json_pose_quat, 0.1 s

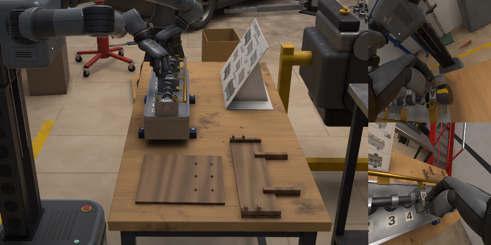R 519 -60 184, 5 -4 -100, 76 -64 7, 5, tips 17 36 123, 25 59 125, 6 55 123, -14 43 56. L 522 148 184, -7 -4 -100, 94 34 -8, 3, tips 18 -37 123, 24 -58 124, 6 -55 123, -14 -43 56. Base. Camera 618 -1826 865, 0 89 -45, 100 1 0
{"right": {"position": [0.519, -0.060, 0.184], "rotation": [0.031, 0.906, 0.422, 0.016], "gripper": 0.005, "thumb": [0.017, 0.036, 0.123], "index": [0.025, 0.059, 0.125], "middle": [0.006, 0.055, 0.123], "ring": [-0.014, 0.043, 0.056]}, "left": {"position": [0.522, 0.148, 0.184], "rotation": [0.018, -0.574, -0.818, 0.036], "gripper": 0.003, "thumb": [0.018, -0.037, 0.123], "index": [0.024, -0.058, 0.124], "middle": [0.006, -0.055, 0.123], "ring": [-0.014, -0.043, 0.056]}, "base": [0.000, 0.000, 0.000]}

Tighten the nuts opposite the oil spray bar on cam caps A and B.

{"right": {"position": [0.520, -0.058, 0.184], "rotation": [0.031, 0.903, 0.428, 0.016], "gripper": 0.000, "thumb": [0.018, 0.040, 0.122], "index": [0.025, 0.056, 0.124], "ring": [-0.013, 0.043, 0.056]}, "left": {"position": [0.522, 0.149, 0.185], "rotation": [0.020, -0.569, -0.822, 0.032], "gripper": 0.000, "thumb": [0.018, -0.041, 0.121], "index": [0.024, -0.055, 0.123], "middle": [0.006, -0.053, 0.122], "ring": [-0.013, -0.043, 0.056]}}
